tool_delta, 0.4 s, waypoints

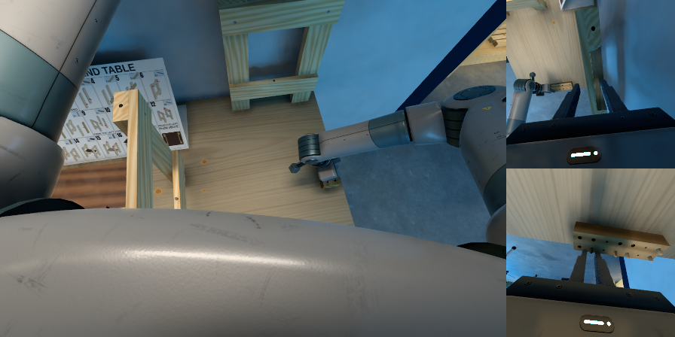R 295 827 321, 53 85 8, -16 0 99, 19. L 73 390 633, 0 100 0, -16 0 99, 53. Base. Head 6 68. Camera 886, 0 93 37, 100 0 0

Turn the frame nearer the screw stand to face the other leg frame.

R501500500500500500481 L500500500 B500500500 E500499
